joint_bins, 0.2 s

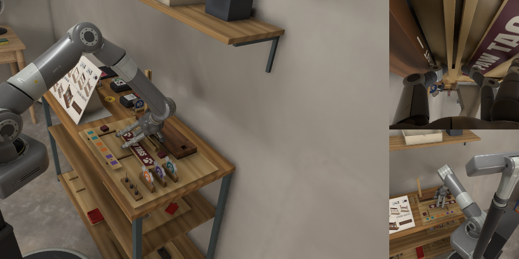R joints 4 58 -33 94 53 78 104, 640 -128 40, 24 52 -82, -91 42 -1, 31, tips 0 -27 175, 30 125 157, 0 27 178, -30 124 158. Torso joints 829. Base. Camera -377 -841 937, 75 33 -57, 47 -88 10

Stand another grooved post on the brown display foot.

128 128 128 128 128 128 128 37 128 132 128 128 128 128 128 126 128 128 128 128 128 128 128 128
